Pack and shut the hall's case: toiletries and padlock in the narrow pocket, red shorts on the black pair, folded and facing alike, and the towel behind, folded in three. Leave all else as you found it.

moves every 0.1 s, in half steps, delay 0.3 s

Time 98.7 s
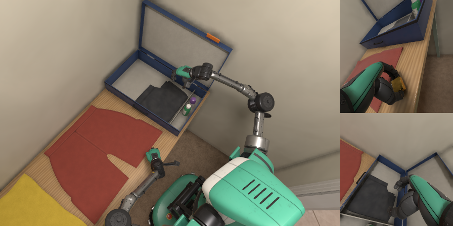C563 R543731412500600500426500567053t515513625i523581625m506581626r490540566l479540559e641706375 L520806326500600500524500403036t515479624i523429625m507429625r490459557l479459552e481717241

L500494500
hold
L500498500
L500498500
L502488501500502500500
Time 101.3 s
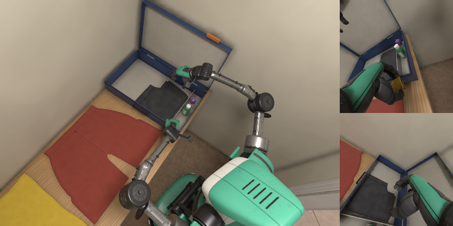C563 R543731412500600500426500567053t515513625i523581625m506581626r490540566l479540559e641706375 L543779362500600499473499404036t515479624i523429625m507429625r490457556l478458551e497706269

L541506560503524499500e544558549
L536518554501520498500e544572545
L528532541500514500500e541572533
L520542528502510501500e533564523
L510548517e523552513
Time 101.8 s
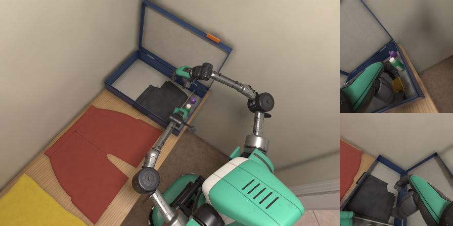C563 R544731412500600500426500567053t515513625i523581625m506581626r490540566l479540559e641706375 L554779378500600500452500412036t515479624i523429625m507429625r490457556l478458551e507717283

L504548508502502501500e514542505
L501540503e507536500
L500536500e506534499
L500530500
L500522500
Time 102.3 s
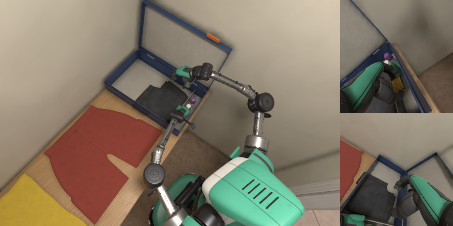C563 R544731412500600500426500567053t515513625i523581625m506581626r490540566l479540559e641706375 L558790385500600499445500416036t515479624i523429625m507429625r490457556l478458551e515733288

L501512498
hold
hold
hold
hold
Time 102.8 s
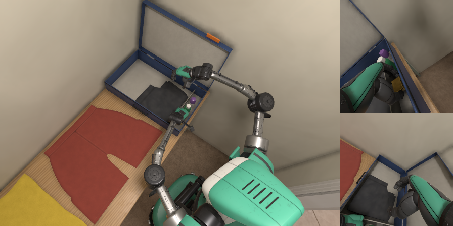C563 R544731412500600500426500567053t515513625i523581625m506581626r490540566l479540559e641706375 L559797385500600500445500417036t515479624i523429625m507429625r490457556l478458551e516739288

L500506500
L500514500
L501520498
L501522498
L501524498
L501524498
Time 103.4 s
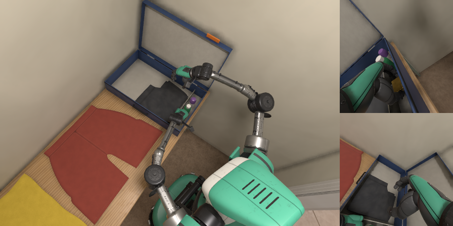C563 R544731412500600500426500567053t515513625i523581625m506581626r490540566l479540559e641706375 L559799385500600500445500417036t515479624i523429625m507429625r490457556l478458551e516739288

L501520498
L503514499
L503506499
hold
hold
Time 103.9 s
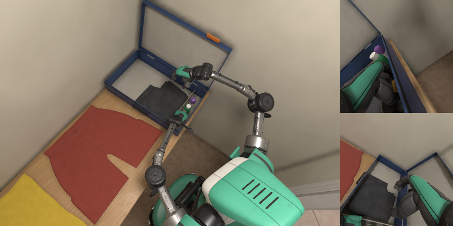C563 R544731412500600500426500567053t515513625i523581625m506581626r490540566l479540559e641706375 L559805385500600500445500417036t515479624i523429625m507429625r490457556l478458551e517743288

L498498499
hold
L500504500
L500508500
L500510500
L500508500
hold
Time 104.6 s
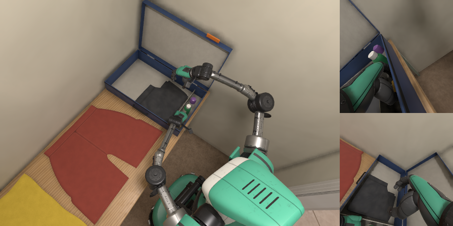C563 R543731412500600500426500567053t515513625i523581625m506581626r490540566l479540559e641706375 L559807385500600500445500417036t515479624i523429625m507429625r490457556l478458551e518743288

L501502498
hold
hold
Lt501491498i500504499m499505498
Lt500497500i500501500m500502500
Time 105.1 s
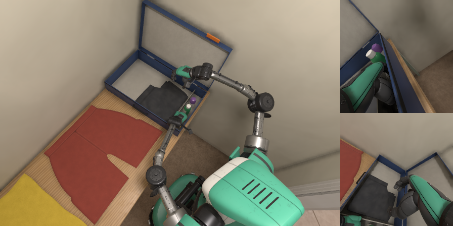C563 R544731412500600500426500567053t515513625i523581625m506581626r490540566l479540559e641706375 L559808385500600500445500417036t515479624i523429625m507429625r490457556l478458551e518745288

Lt500501500i500499500m500499500
Lt500501500i500499500m500498500
Lt500502500i500498500m500498500
Lt500502500i500497500m500497500
Lt500504500i500495500m500494500r500501501l500501501
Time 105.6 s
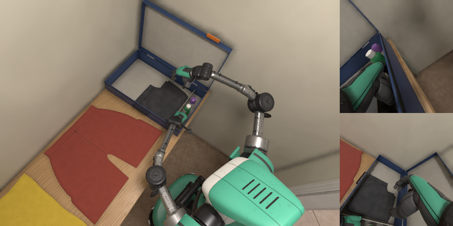C563 R544731412500600500426500567053t515513625i523581625m506581626r490540566l479540559e641706375 L559808385500600500445500417039t515481624i524428625m506428626r490457556l478458551e518745288

Lt500503500r500501502l500502504
Li500497500m500497500r500502506l500501503
Lr500501504l501501505
Ll501501504
Lr500502503l501501504
Lr500502503
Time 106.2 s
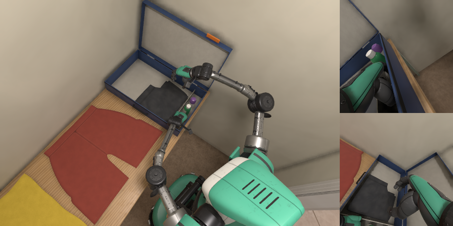C563 R544731412500600500426500567053t515513625i523581625m506581626r490540566l479540559e641706375 L559808385500600500445500417048t515485624i524422625m506421626r490459559l478460554e518745288

Lr500501503
Ll500500501
L500496500r500499501
L500482500r500499501
L500464500r500499501
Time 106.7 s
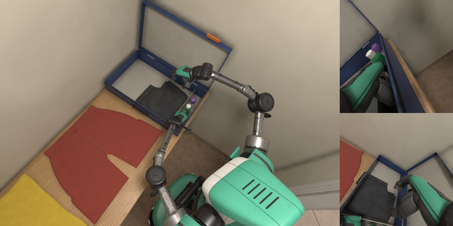C563 R544731412500600500426500567053t515513625i523581625m506581626r490540566l479540559e641706375 L559808385500600500445500417049t515485624i524422625m506421626r490461564l479461559e518745288

L500444500
L498430499r500500501e484462499
L499416497e483454500
L499406497e486452500
L497404498e488454496
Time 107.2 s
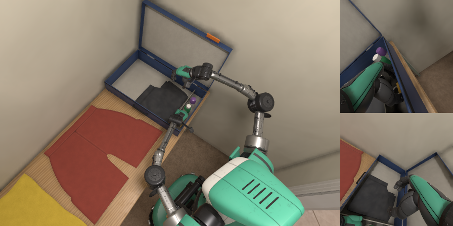C563 R544731412500600500426500567053t515513625i523581625m506581626r490540566l479540559e641706375 L559800385500600500445500417049t515485624i524422625m506421626r490460565l478461560e517742288

L489408495498496499500e486454493
L469424488498486499500
L449438482500476500500
L435448477500470500500
L432452475500466500500
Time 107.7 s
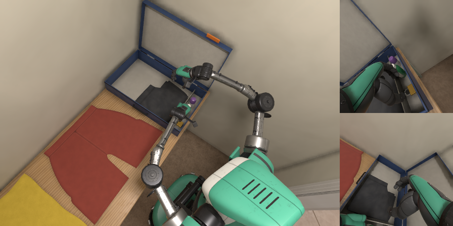C563 R544731412500600500426500567053t515513625i523581625m506581626r490540566l479540559e641706375 L557777384500600500447500415049t515485624i524422625m506421626r490460566l478461560e513730287

L429454476498466499500
L429454476498466499500e464462461
L429452476500466500500
L430454474500466500500
L434456476500468500500
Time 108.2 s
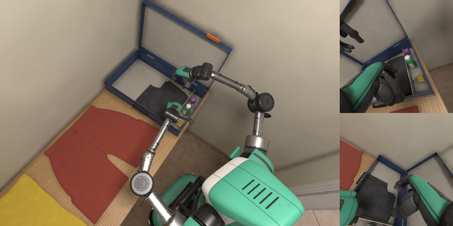C563 R543731412500600500426500567053t515513625i523581625m506581626r490540566l479540559e641706375 L540764378500600500473500404049t515485624i524422625m506421626r490460566l478461560e502721279

L440460478498470499500
L448464481497474501500
L455470484499478502500
L465476488500484500500e492482483
L474482492500488500500e496484488
